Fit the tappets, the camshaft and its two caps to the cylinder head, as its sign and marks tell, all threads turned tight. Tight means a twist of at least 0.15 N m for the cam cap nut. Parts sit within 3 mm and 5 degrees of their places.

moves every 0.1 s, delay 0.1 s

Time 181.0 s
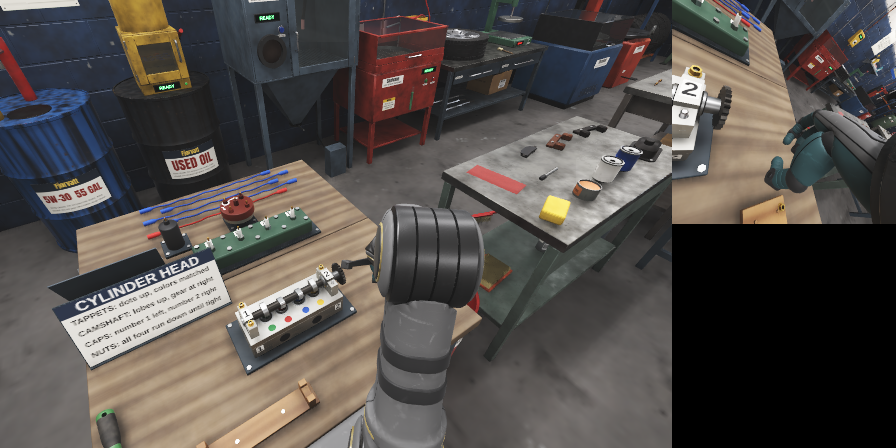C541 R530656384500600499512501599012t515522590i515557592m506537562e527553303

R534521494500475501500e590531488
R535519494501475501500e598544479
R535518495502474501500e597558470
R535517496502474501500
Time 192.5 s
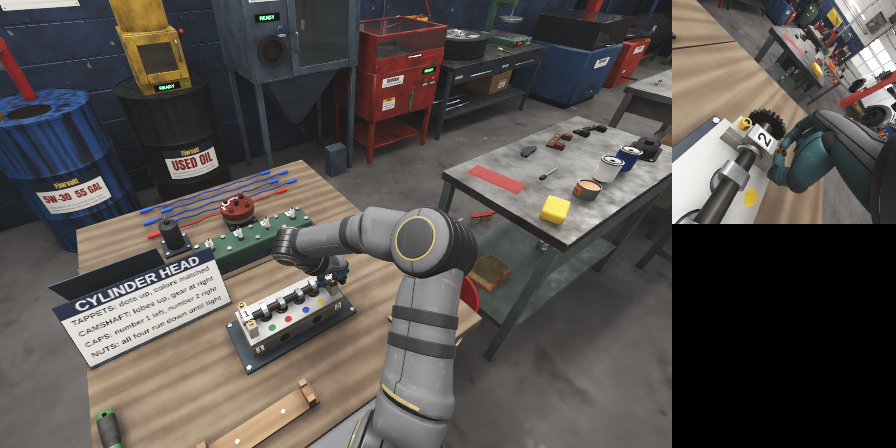C541 R503659380499600500589501545004t514526590i515548592m506538554e536572325

hold
hold
hold
Rt501504499i500498500
Rt500501500i500499500
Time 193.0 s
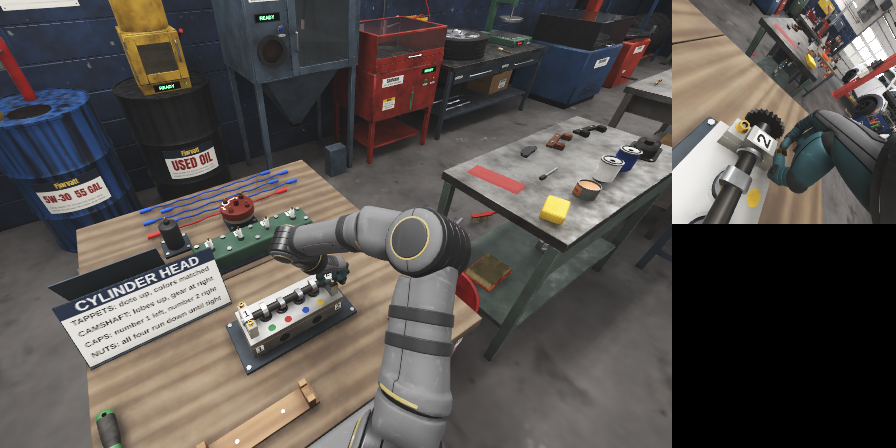C541 R503659380499600500592500540004t514526590i515548592m506538554e534573326

Rt500499500i500501500
Rt500498500
Rt500497500i500503500
Rt500497500i500503500
R500500500t500496500i499507500m500499502
Rt500498500m500499504
Rm500499506
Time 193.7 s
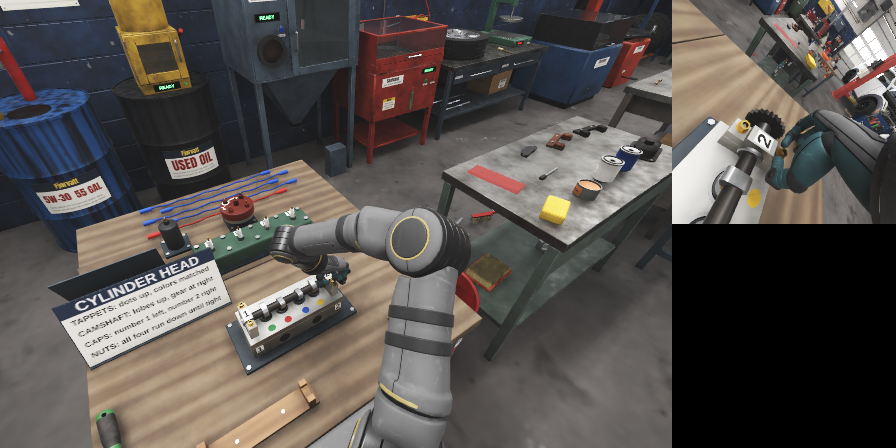C541 R497661381499600500592500539011t514522590i515553592m506537555e528575327

Rt500501500
Ri500501500m500500504
hold
hold
R500491500
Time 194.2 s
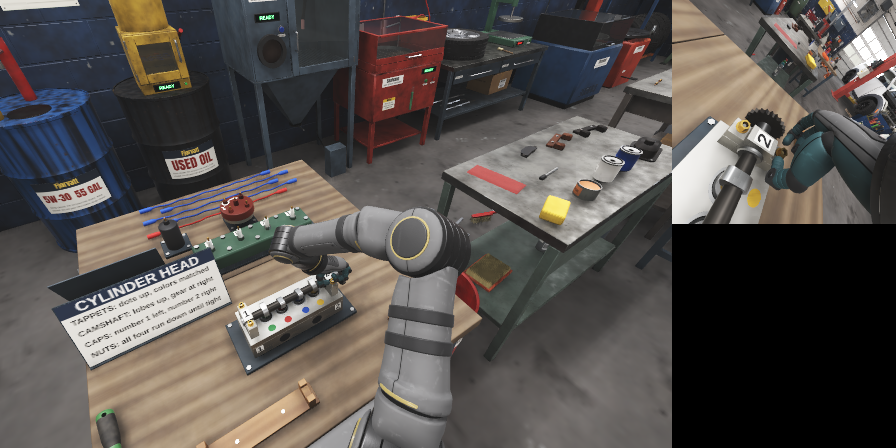C541 R497661381499600500592500539011t514523590i514556592m506536561e528575327

R500483500e503494495
R500473500e503490491
R500469500
R500475500
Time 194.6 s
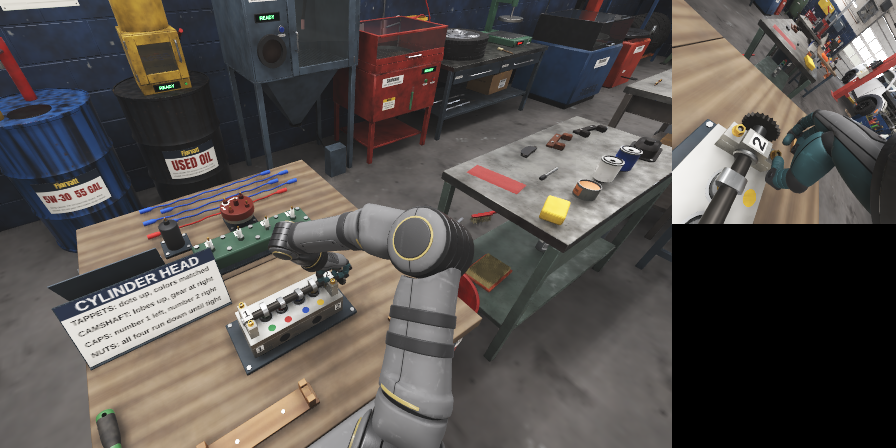C541 R497657381500600500592500539011t514523590i514556592m506537562e529573325

hold
hold
hold
hold
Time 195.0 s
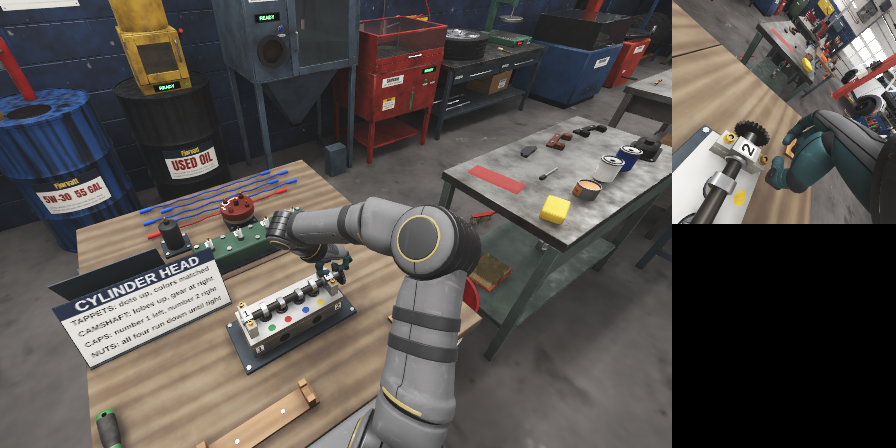C541 R503649380499600500592500540011t514523590i514556592m506537562e535569322

hold
Rt500499501i500501501m499500501
Rt500494507i500508508m499501510
Rt500483513i501520513m499508527
Rt500474513i502528511m499532540
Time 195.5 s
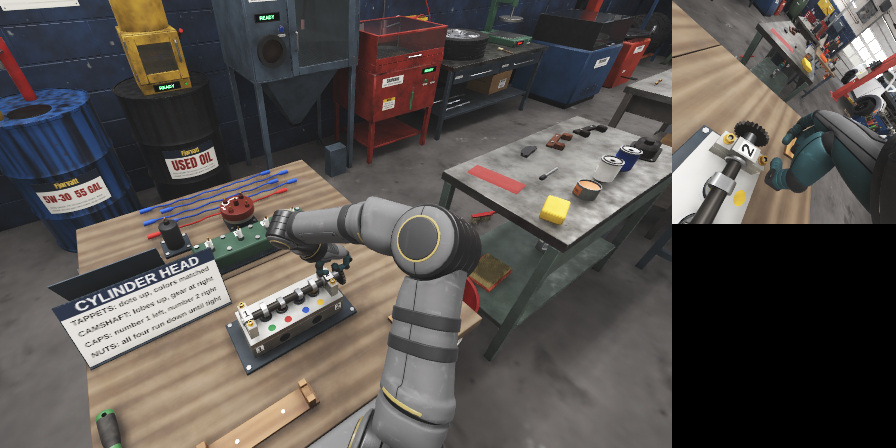C541 R497651381499600500592500539017t514519594i514561597m505536568e529570323

Rt499473506i505523504m501550532
Ri504510500m501540517
Rt499491498i504504499m501525502
Rm500511500
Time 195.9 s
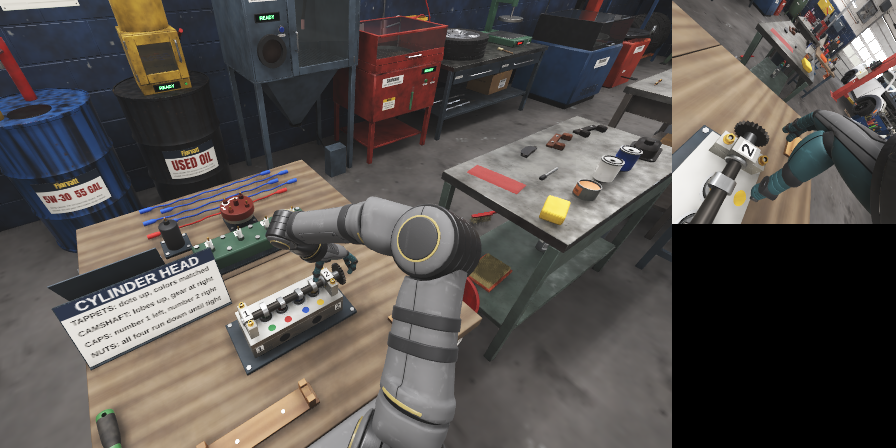C541 R497651381499600500592500539079t514492604i518585606m505581606e529570323

hold
hold
Rm500501500
R499496500t500509502i500496501m500497500
R494485497t500515502i500490501m500491500
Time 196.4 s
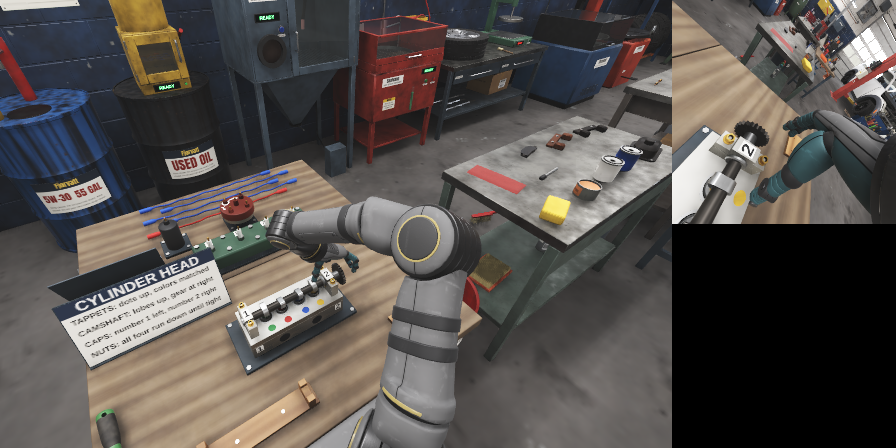C541 R497651381499600500592500539081t513489603i520589604m505589606e529570323

R489476493500498500500t499516501i500487501m500489500
R485478490500492501500t499512500i500489500m500489500
R483485488500484501500t500508500i500490500m500489500e503488486
R480494486500479502500t500504500i500496500m500490500e506489486
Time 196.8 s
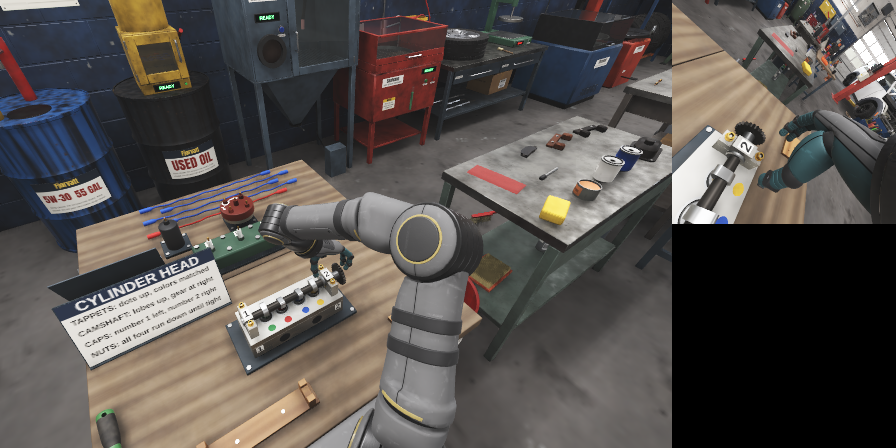C541 R494645379499600500590501543057t513506605i520575606m505577606e528568320

R477498484501475503500t500503500i500496500m500495500e507490486
R474501482501474503500i500501500m500500499
R472502481501473503500t500506499i500498499m500499499
R470503480501473503500t500500499i500498500m500498500
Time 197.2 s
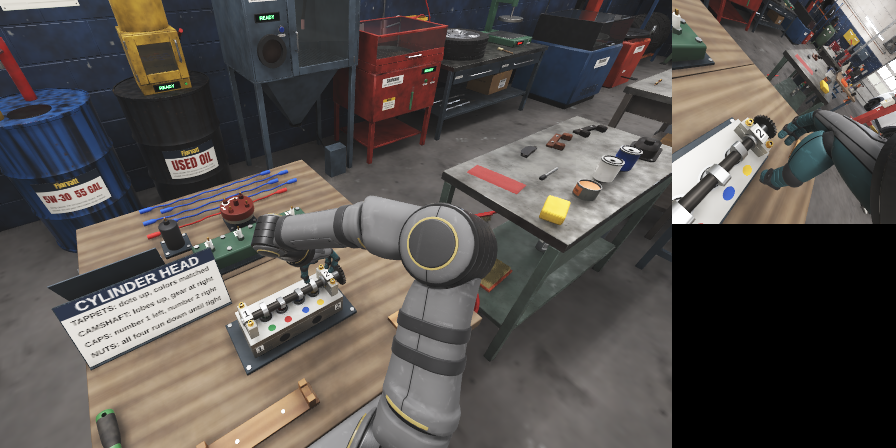C541 R487644374496600501577502564048t513510605i520571606m505571605e530564316

R469503479501473503500t500502500i500498500m500497500e505494490
R469503479501473503500t500497500m500499500e506496492
R469503479501473503500e506498494
R470502479501473503500
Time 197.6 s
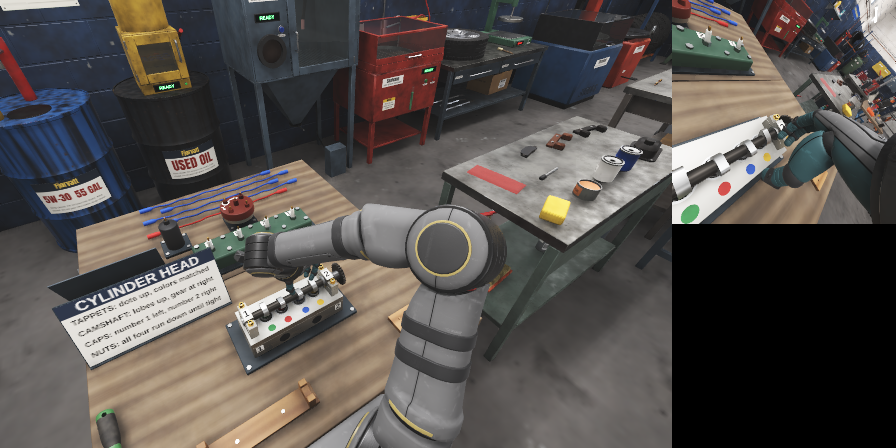C541 R483644367493600500554503584045t513511604i520569605m505568605e537561312

R469502479500473503500
R469502479500473503500
R469503479500473503500
R469503479501473504500e506504503
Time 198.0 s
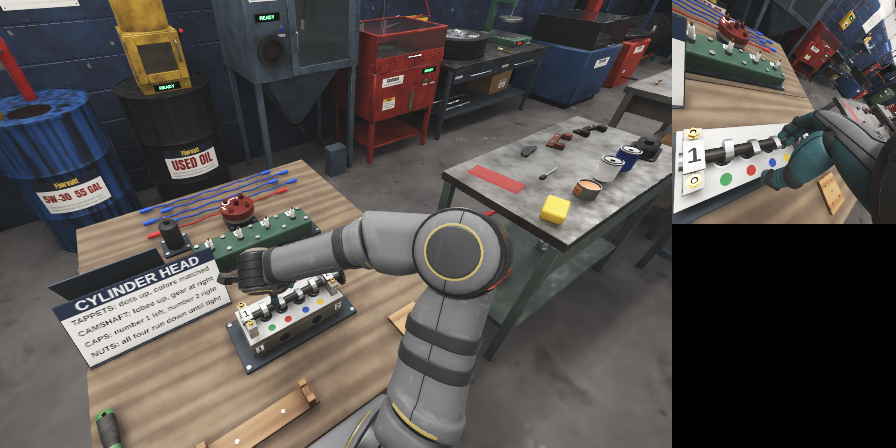C541 R473644360491600499528504596046t513510604i520569605m505569605e538560311

R469503480501473504500
R469503480501473504500
R469503479501473503500
R469503479501473503500
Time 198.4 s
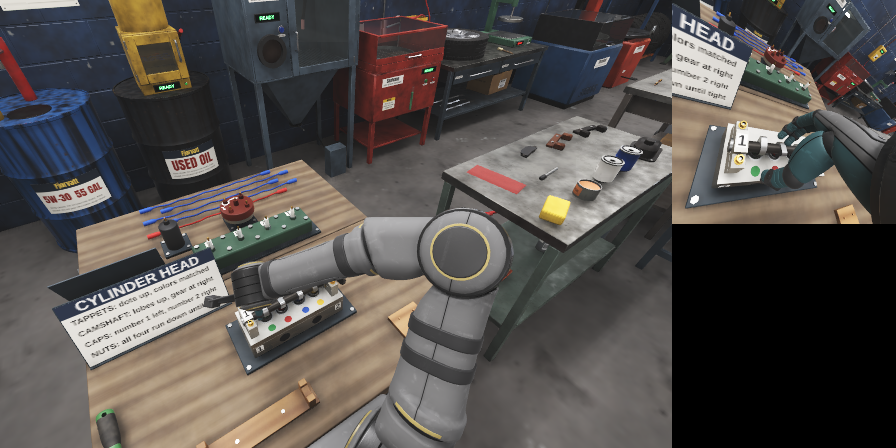C541 R464645353488599497499503600046t513510604i520569605m505569605e540561312

R469503479501473503500
R469503479501472503500
R468504480500472503500e500511514
R468505480500473503500e498513516
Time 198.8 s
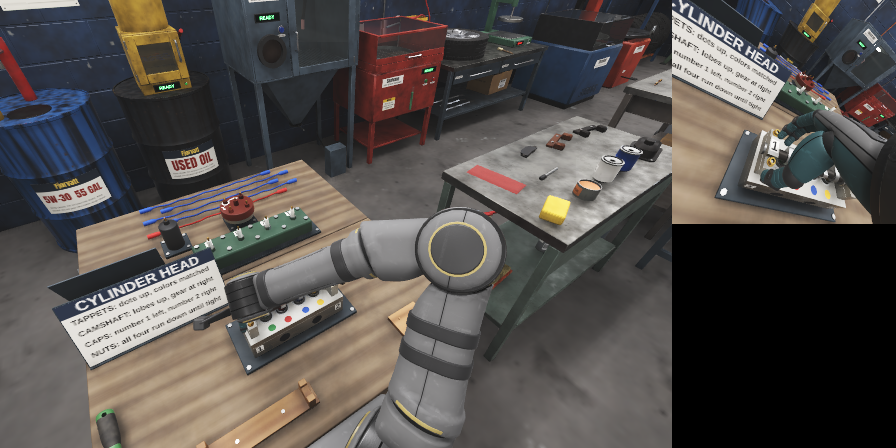C541 R454646347486599494470502596046t513510604i520569605m505569605e539563314

R468507480499473503500
R469508480498473503500
R471508481498475502500
R480506487498483501500
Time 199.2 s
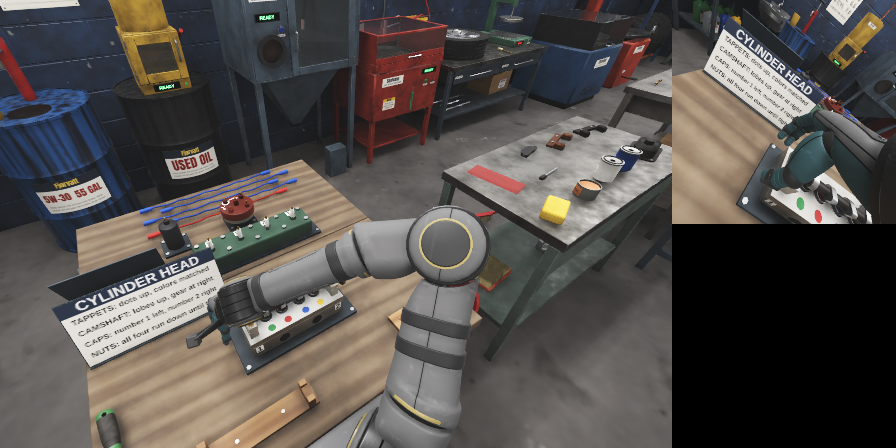C541 R444648340486598489444502583046t513510604i520569605m505569605e538567319

hold
hold
hold
hold
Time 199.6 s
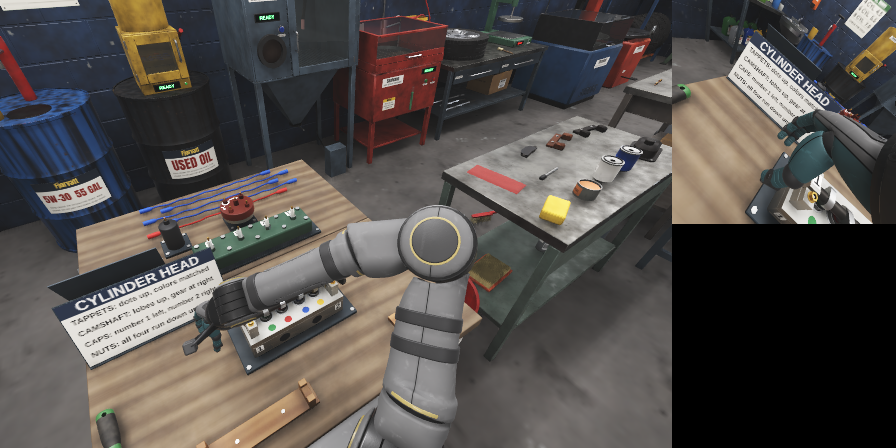C541 R435651339487598486436502577046t513510604i520569605m505569605e530571323

R490503495499491501500
R481506489498483501500
R473509484497477501500
R470511481497474501500
R468511480497474501500
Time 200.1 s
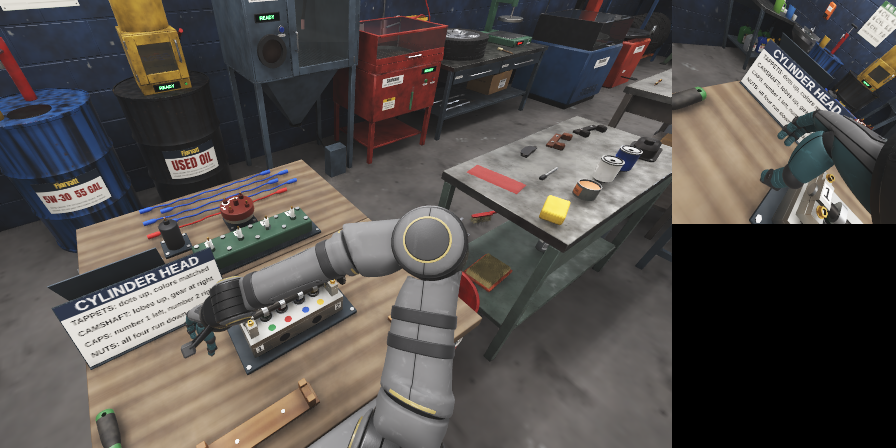C541 R436651335489598483426503567046t513510604i520569605m505569605e534572325

R468512480497473501500e480534525
R468512480497473501500e478537524
R468512480497473501500e476542523
R468512479497473501500
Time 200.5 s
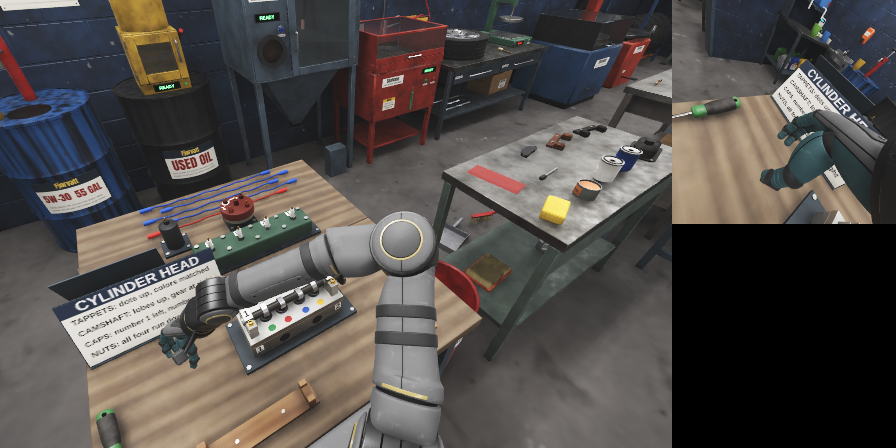C541 R421656330493597477410504544046t513510604i520569605m505569605e522583333

R468512479497473501500
R468512479497473501500
R468511480497473501500
R468511479497473501500
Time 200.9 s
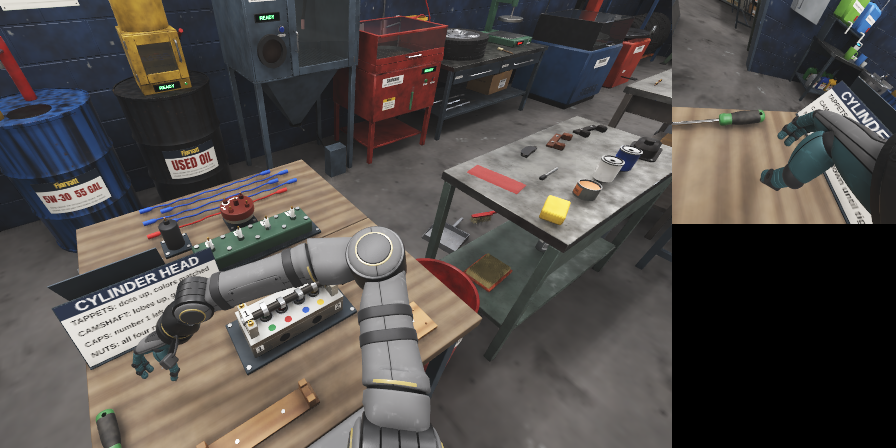C541 R411660323500596473402505517046t513510604i520569605m505569605e513596339

R468511479497472501500
R468512479497472501500
R468512479496473501500e453537491
R470511480496473501500e452534485
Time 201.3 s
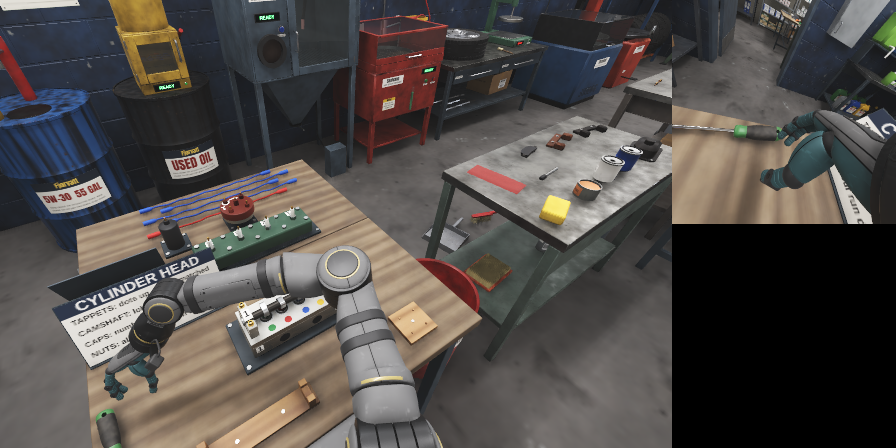C541 R401663317508595471401504488046t513510604i520569605m505569605e501608340

R473511481497473501500e453529481
R478509485497475502500
R483508488497477502500
R485507489498483501500
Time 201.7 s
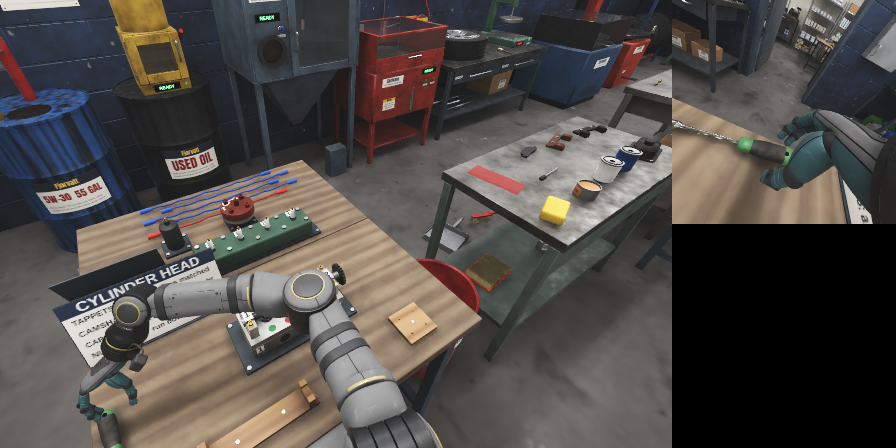C541 R392667311515594471408503460046t513510604i520569605m505569605e486618335

R486508490499489501500
R488511491
R490512493
R494510496
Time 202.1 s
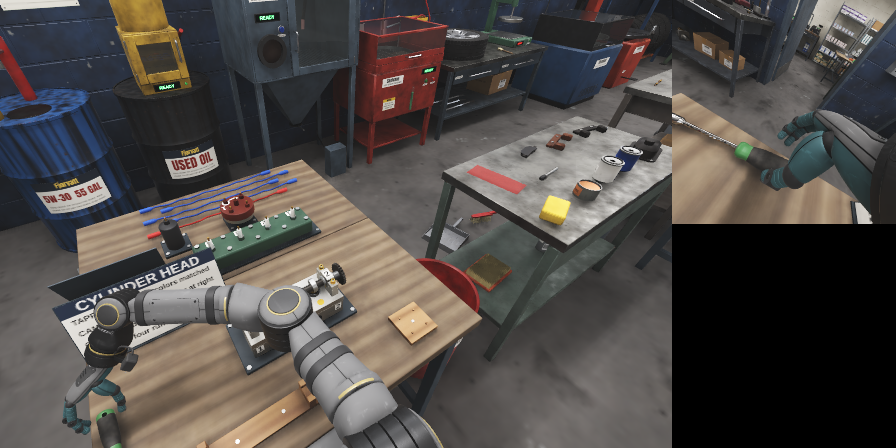C541 R388669308519594472415501447046t513510604i520569605m505569605e477620329

R497506499500500500500
R500502500
hold
hold
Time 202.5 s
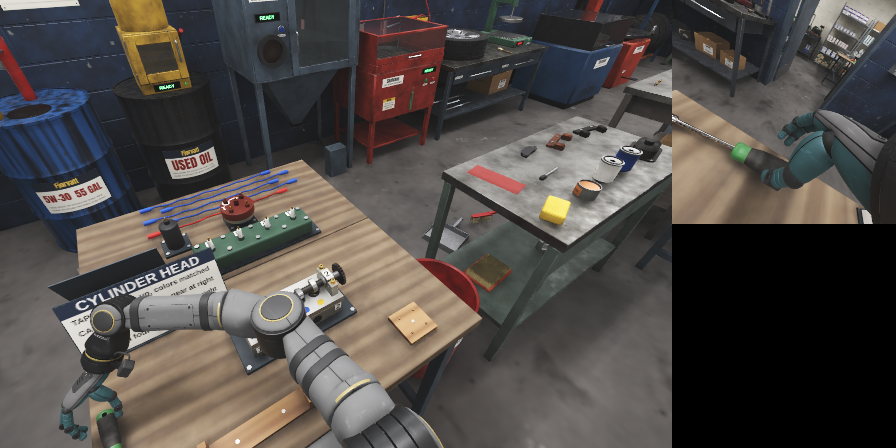C541 R386672307519594472416501446046t513510604i520569605m505569605e475621327

hold
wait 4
R499507499500495500500
R499516498500491500500
R499522496500490500500
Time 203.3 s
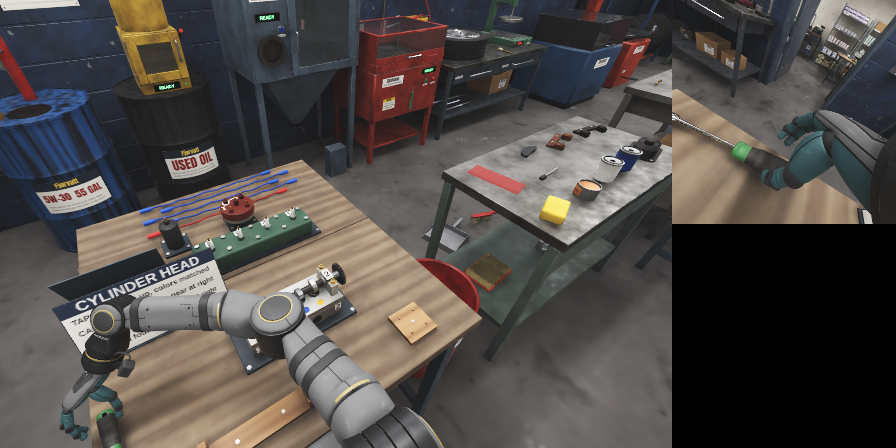C541 R386673307519594472417501445046t513510604i520569605m505569605e475622327

R501523495500492500500
R503520495
R504517495
R503512497
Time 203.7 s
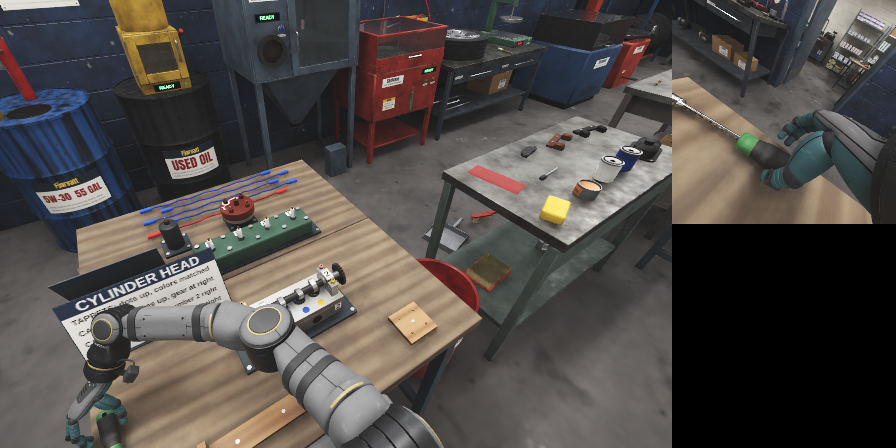C541 R386680305522594474422501438046t513510604i520569605m505569605e471625323

hold
hold
hold
hold
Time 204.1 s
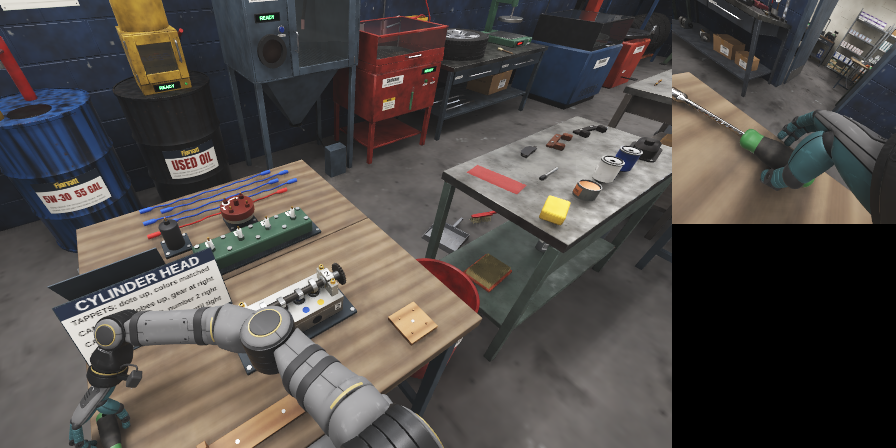C541 R387682305522594474422501438046t513510604i520569605m505569605e471626323

Rt500503500i500497500m500498500
Rt500509500i500492500m500492500
Rt500512500i500488500m500488500
Rt500511500i500488500m501488500
Rt500510500i500494500m501490500
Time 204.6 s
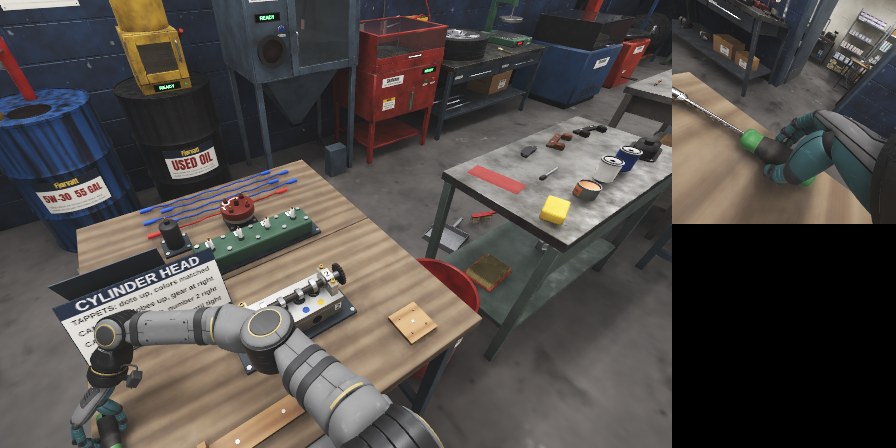C541 R387682305522594474422501438030t513518604i520560606m505561605e471626323

Rt500500499i500499500m500499500
Rt500504499i499499499m499499499
hold
Rt501508499i500496499m500496499
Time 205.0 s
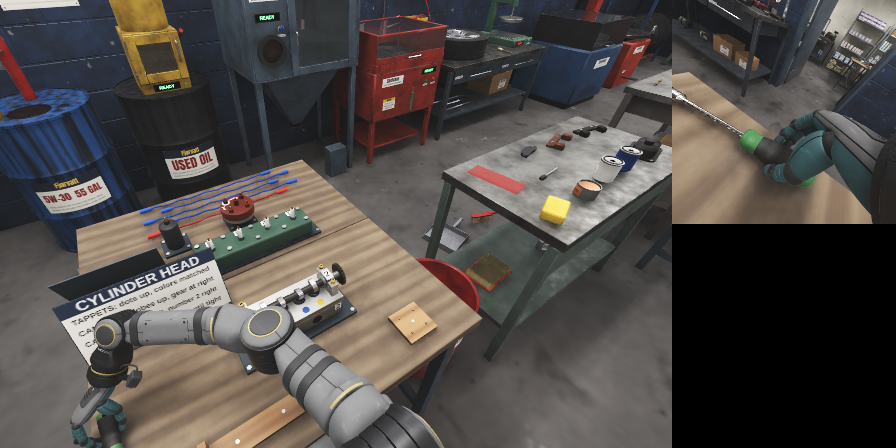C541 R387682305522594474422501438029t513517604i520558606m505560606e471626323

Rm500496499
hold
hold
R501489500496500497500
R502478499491500493500
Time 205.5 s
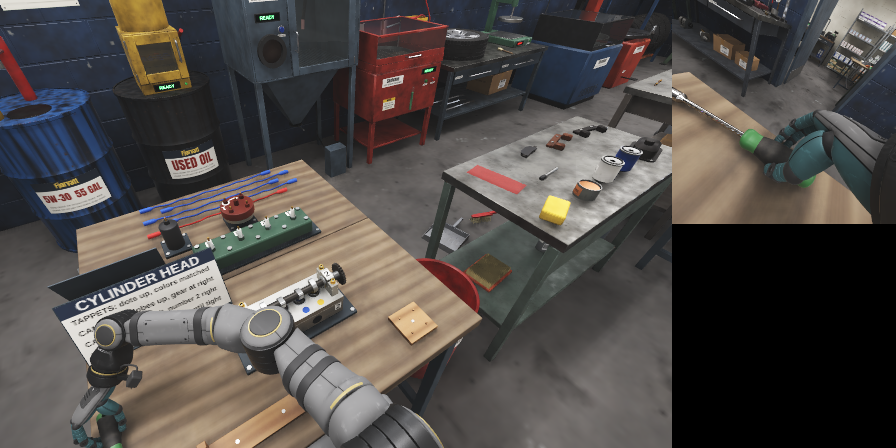C541 R387682305522594474422501438028t513518605i521558605m505559606e471626323

R504462496487500490500
R508450491484500487500
R513443486482500486500e493489496
R516442482481500485500
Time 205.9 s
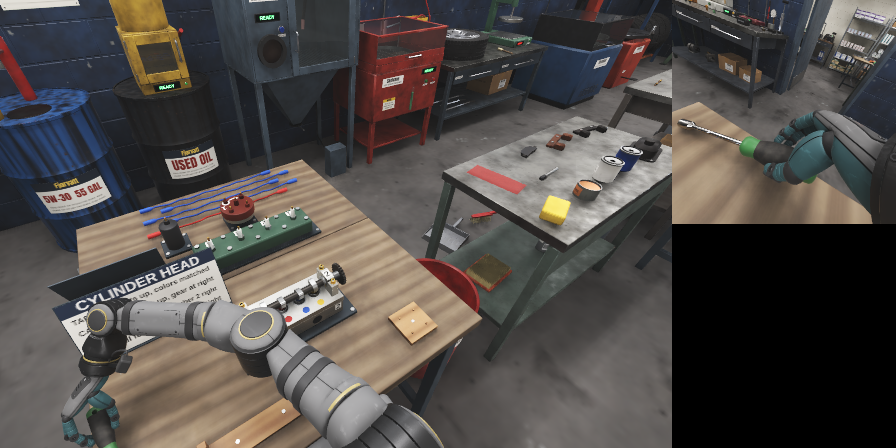C541 R388671303531587462422501438028t513518605i521558605m505559606e468623321

R518450480483500486500
R517459482486500488500
R513473487490500492500t499506499m500496499
hold
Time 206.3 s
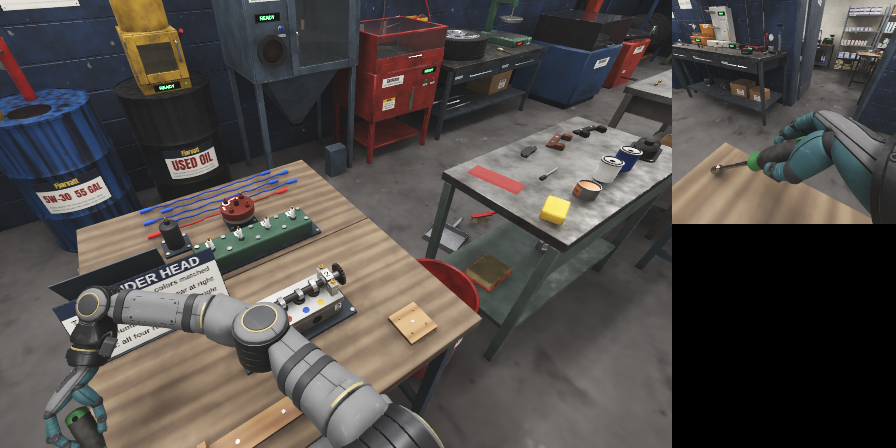C541 R393656296543574448422501438027t513519605i521556605m505559606e469621322

hold
hold
hold
hold
R501492502t502513497i499495499m500493498
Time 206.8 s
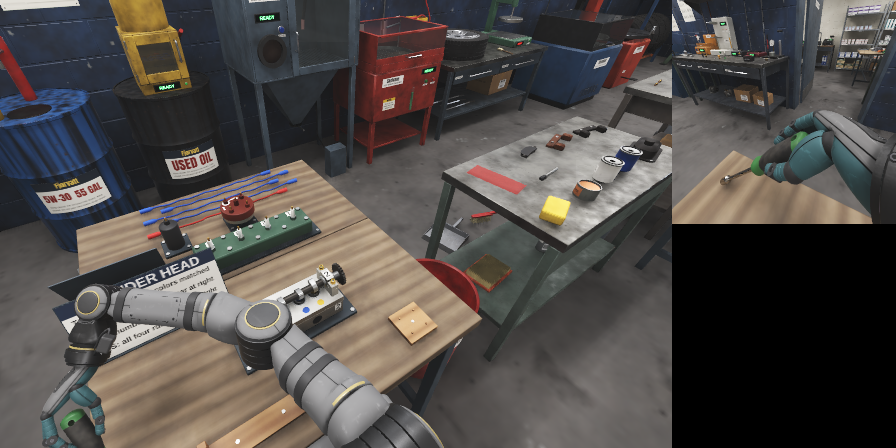C541 R395654295544571445422501438027t512519605i521556605m505559606e470621323

R502483505t503523493i498490497m500488495
R506470511503500501500t504530489i498487496m500484494
R510461518507500501500i498487496
R516455528512500502500t503529489i498487496
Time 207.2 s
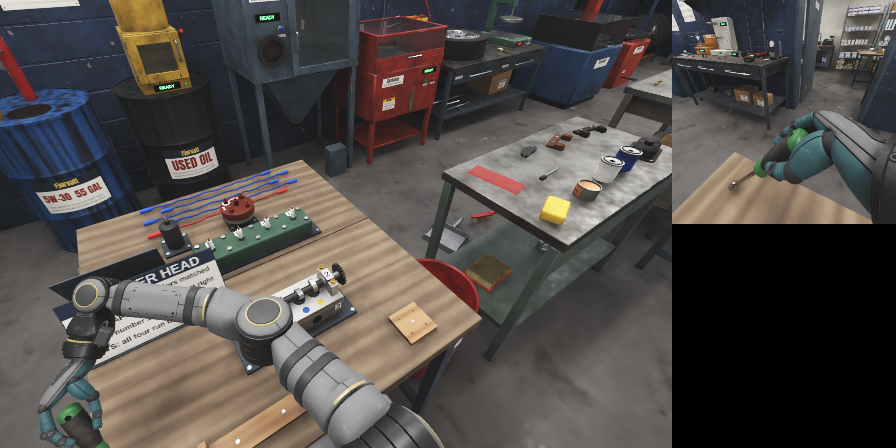C541 R395649297544572446422501438024t513520604i520555605m505558605e470619323

R522453537517501503500m499484494
R527453544520501504500e527464518
R529453548522501504500e529465515
R531455550523501504500e528464512
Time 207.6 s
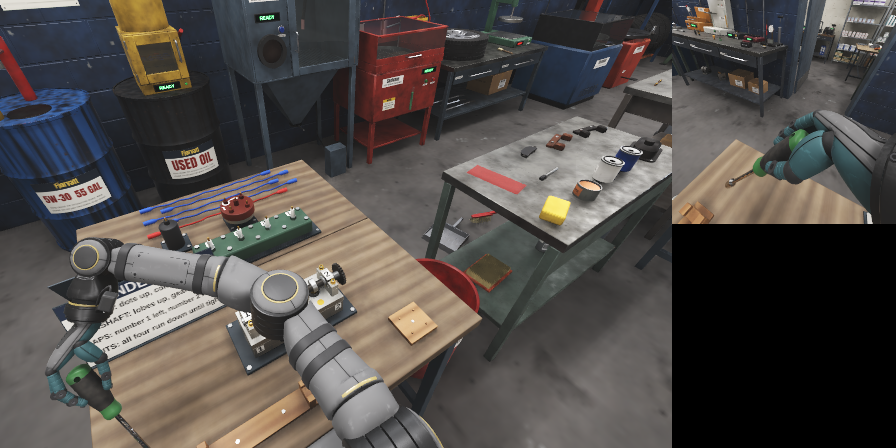C541 R401635308541582459421509439024t513521604i520555605m505558605e476608328

R531456551523501504500
R532458552524501504500
R533460552525501504500
R533462550525502504500
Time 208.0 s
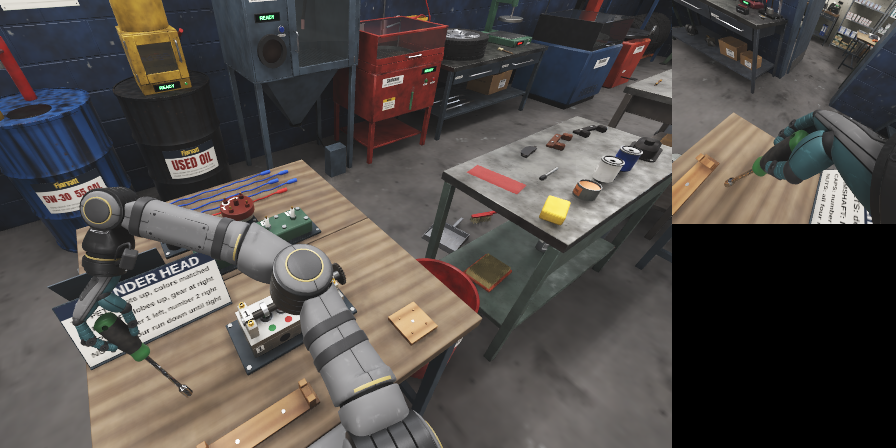C541 R410622325537591480420520444024t513521604i520555605m505558605e485597332

R532466548525502504500e532472501
R530472547524501504500e529477501
R528479545522501503500e526482501
R523487538519501502500e524486500
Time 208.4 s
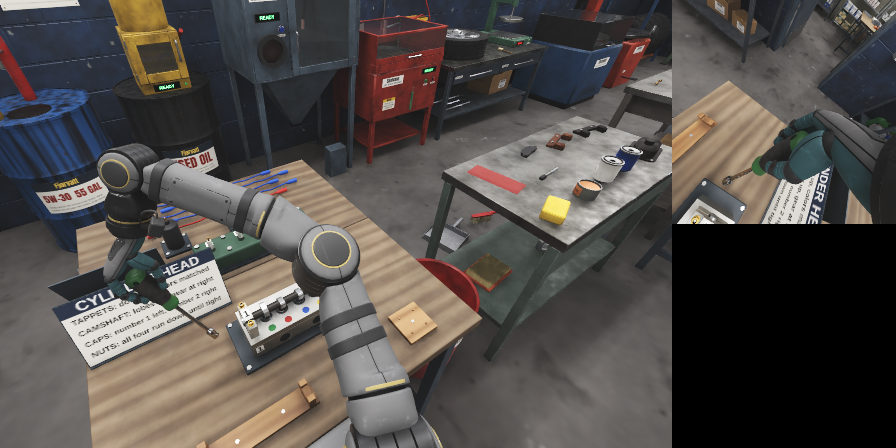C541 R420612340532595504417530452024t513521604i520555605m505558605e494588332

R518495530516501501500e519491501
R512502521
R507506515506500500500
R504505509503500500500
